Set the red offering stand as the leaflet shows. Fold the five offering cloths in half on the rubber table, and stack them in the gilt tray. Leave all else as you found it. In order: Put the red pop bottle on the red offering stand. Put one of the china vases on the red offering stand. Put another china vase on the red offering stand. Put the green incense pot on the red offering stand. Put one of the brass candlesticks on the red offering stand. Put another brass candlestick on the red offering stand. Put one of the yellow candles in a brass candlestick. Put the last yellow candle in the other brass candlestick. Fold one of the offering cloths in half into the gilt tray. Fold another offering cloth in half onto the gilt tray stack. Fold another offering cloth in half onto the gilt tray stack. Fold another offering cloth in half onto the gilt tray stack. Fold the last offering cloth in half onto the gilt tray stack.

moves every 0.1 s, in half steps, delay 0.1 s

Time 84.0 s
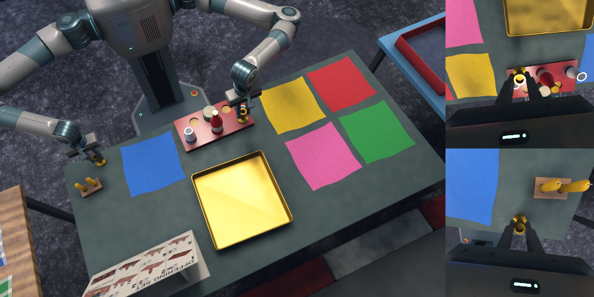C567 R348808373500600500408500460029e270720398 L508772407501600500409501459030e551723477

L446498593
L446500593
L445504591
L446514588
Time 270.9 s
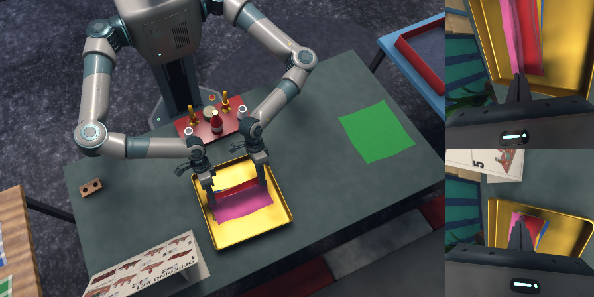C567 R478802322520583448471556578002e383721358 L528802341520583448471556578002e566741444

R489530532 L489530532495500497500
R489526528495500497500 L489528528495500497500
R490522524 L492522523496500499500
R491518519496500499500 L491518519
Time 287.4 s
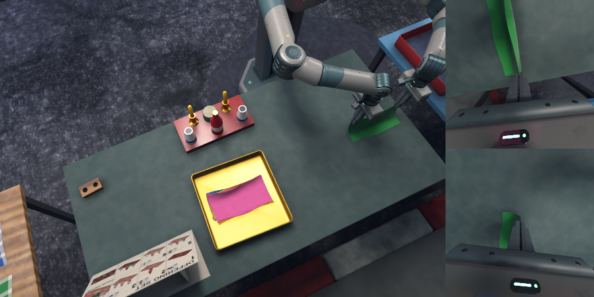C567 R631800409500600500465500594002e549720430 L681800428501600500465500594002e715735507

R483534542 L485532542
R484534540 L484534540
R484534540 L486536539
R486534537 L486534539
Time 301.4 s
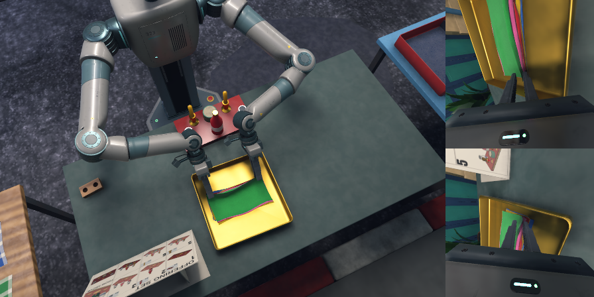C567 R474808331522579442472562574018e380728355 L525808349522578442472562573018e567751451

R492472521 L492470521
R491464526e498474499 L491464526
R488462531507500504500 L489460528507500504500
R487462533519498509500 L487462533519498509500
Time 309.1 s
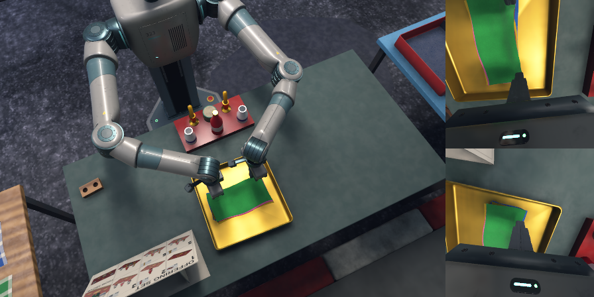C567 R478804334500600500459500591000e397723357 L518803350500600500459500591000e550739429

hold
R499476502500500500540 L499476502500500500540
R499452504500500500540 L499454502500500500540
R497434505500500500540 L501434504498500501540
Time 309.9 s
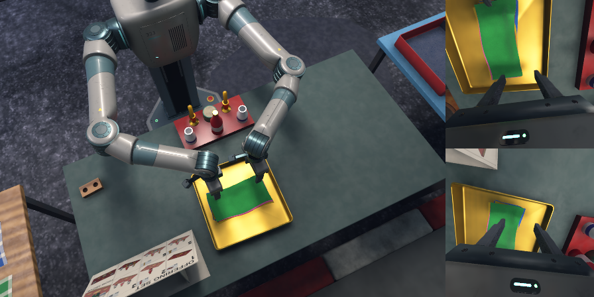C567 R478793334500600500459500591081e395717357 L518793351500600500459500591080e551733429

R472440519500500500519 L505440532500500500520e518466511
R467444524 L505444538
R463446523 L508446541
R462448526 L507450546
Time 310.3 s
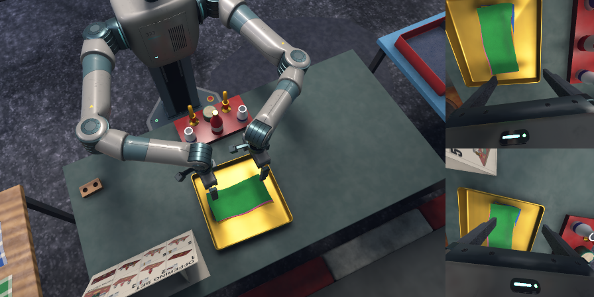C567 R473782337500600499459501591128e389710357 L519781356500600500459500591128e555727432

R460450526 L509450545e525466522
R458452529e479488498 L507450546e526456526
R460450526e465474502 L509452545e526454524
R463454523e468472503 L508456541e523456522
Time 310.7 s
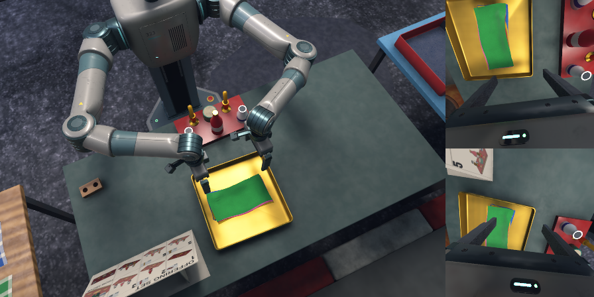C567 R467774341500600499459501591128e382706356 L521774362500600500459500591128e561722437

R468460520 L506462536e516458520
R476472517 L504470530e514466519
R483480513 L502478520
R490488507
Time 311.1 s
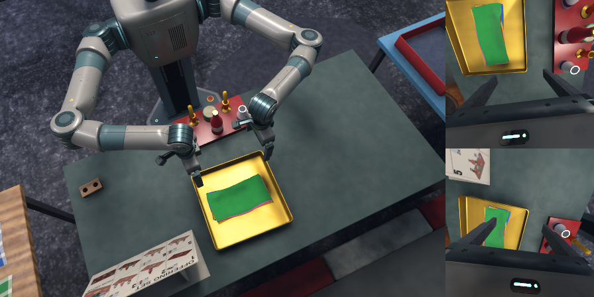C567 R461766345500600499459501591128e376701357 L522766370500600500459500591128e565714442

hold
L499498502
L499498502
hold
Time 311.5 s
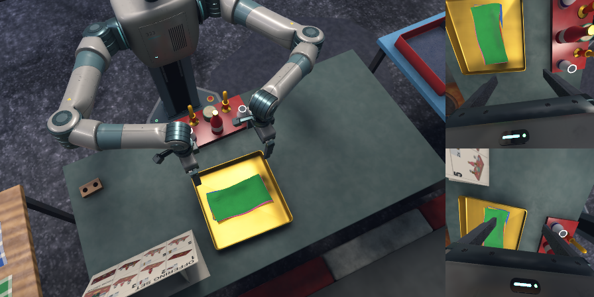C567 R460765346500600500459500591128e375700357 L522765371500600500459500591128e565713443

hold
hold
hold
hold
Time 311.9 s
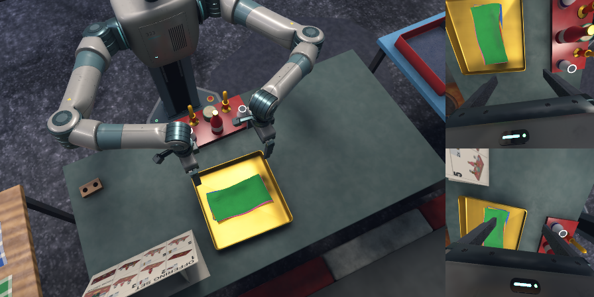C567 R460765346500600500459500591128e375700357 L522765371500600500459500591128e565713443

hold
hold
hold
hold
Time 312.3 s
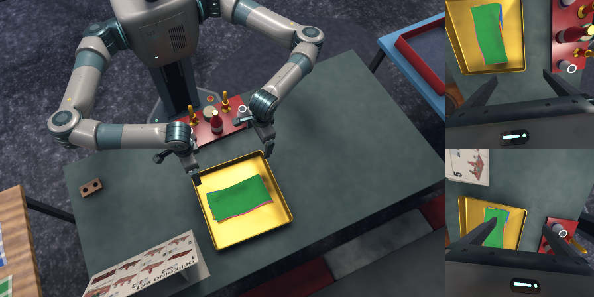C567 R460765346500600500459500591128e375700357 L522765371500600500459500591128e565713443

done
